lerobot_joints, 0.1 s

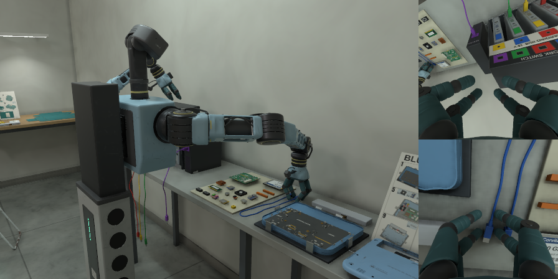R joints 89 34 -116 58 105 -71 -75, 574 -292 776, -7 -1 -100, -10 99 0, 20, tips 19 -18 131, 19 18 131, -19 18 131, -19 -19 131. L joints 132 89 -91 121 105 -94 -74, 413 335 1136, 50 -18 -85, 34 94 0, 37, tips 19 26 111, 19 -26 111, -19 -19 131, -19 18 131. Torso joints 633. Base. Camera -467 -1038 1324, 60 76 -24, 78 -62 -1
{"right_j1.pos": 89.3, "right_j2.pos": 33.9, "right_j3.pos": -115.8, "right_j4.pos": 57.7, "right_j5.pos": 105.3, "right_j6.pos": -71.3, "right_j7.pos": -75.2, "right_grip.pos": 18, "right_thumb_x.pos": 18.6, "right_thumb_y.pos": -18.1, "right_thumb_z.pos": 131.3, "right_index_x.pos": 18.6, "right_index_y.pos": 17.9, "right_index_z.pos": 130.9, "right_middle_x.pos": -18.6, "right_middle_y.pos": 18.3, "right_middle_z.pos": 130.7, "right_ring_x.pos": -18.6, "right_ring_y.pos": -18.5, "right_ring_z.pos": 130.9, "left_j1.pos": 132.2, "left_j2.pos": 89.1, "left_j3.pos": -90.9, "left_j4.pos": 120.5, "left_j5.pos": 104.7, "left_j6.pos": -93.7, "left_j7.pos": -74.3, "left_grip.pos": 33, "left_thumb_x.pos": 18.6, "left_thumb_y.pos": 26.5, "left_thumb_z.pos": 111.2, "left_index_x.pos": 18.6, "left_index_y.pos": -26.3, "left_index_z.pos": 110.9, "left_middle_x.pos": -18.6, "left_middle_y.pos": -18.5, "left_middle_z.pos": 130.8, "left_ring_x.pos": -18.6, "left_ring_y.pos": 18.0, "left_ring_z.pos": 131.0, "t1.pos": 633.3, "forward.pos": 0.0, "left.pos": 0.0, "turn_left.pos": 0.0}

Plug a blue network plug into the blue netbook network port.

{"right_j1.pos": 89.1, "right_j2.pos": 33.6, "right_j3.pos": -115.8, "right_j4.pos": 57.5, "right_j5.pos": 105.2, "right_j6.pos": -71.2, "right_j7.pos": -75.1, "right_grip.pos": 18, "right_thumb_x.pos": 18.6, "right_thumb_y.pos": -18.3, "right_thumb_z.pos": 130.7, "right_index_x.pos": 18.6, "right_index_y.pos": 18.2, "right_index_z.pos": 131.0, "right_middle_x.pos": -18.6, "right_middle_y.pos": 18.4, "right_middle_z.pos": 130.8, "right_ring_x.pos": -18.6, "right_ring_y.pos": -18.5, "right_ring_z.pos": 130.7, "left_j1.pos": 132.2, "left_j2.pos": 89.0, "left_j3.pos": -90.9, "left_j4.pos": 120.5, "left_j5.pos": 104.7, "left_j6.pos": -93.6, "left_j7.pos": -74.3, "left_grip.pos": 33, "left_thumb_x.pos": 18.6, "left_thumb_y.pos": 26.8, "left_thumb_z.pos": 111.5, "left_index_x.pos": 18.6, "left_index_y.pos": -26.2, "left_index_z.pos": 111.1, "left_middle_x.pos": -18.6, "left_middle_y.pos": -18.4, "left_middle_z.pos": 130.9, "left_ring_x.pos": -18.6, "left_ring_y.pos": 17.9, "left_ring_z.pos": 131.1, "t1.pos": 633.3, "forward.pos": 0.0, "left.pos": 0.0, "turn_left.pos": 0.0}
